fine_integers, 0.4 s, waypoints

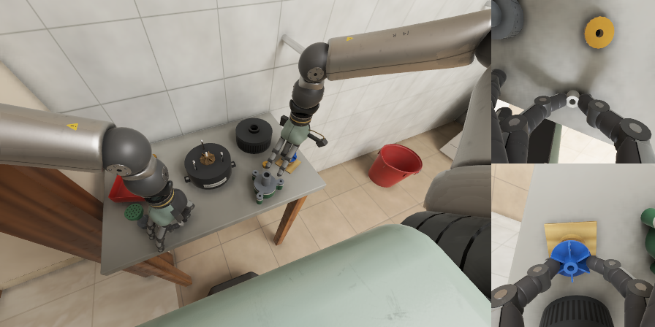R 475 -313 56, 0 0 -100, -49 87 0, 28, tips 0 -24 145, 23 97 134, 0 22 147, -23 97 134. L 376 85 20, -1 0 -100, 45 -89 0, 9, tips 0 14 145, 23 -77 145, 0 -13 146, -23 -77 145. Base. Camera 125 -26 557, 57 -20 -79, -33 -94 0
47536,-31291,5615,7954,-30363,12,2826,0,-2371,14485,2303,9707,13401,0,2225,14671,-2303,9713,13386,37600,8459,2014,-30535,-7314,135,912,0,1369,14467,2303,-7724,14517,0,-1313,14626,-2303,-7729,14492,0,0,0

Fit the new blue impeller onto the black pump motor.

47558,-31329,5544,7943,-30363,22,1395,0,-540,13816,2303,8957,13926,0,-630,13394,-2303,8820,13923,37581,8465,2025,-30527,-7332,137,1193,0,1590,14474,2303,-7924,14417,0,-1457,14543,-2303,-7929,14392,25,2,6
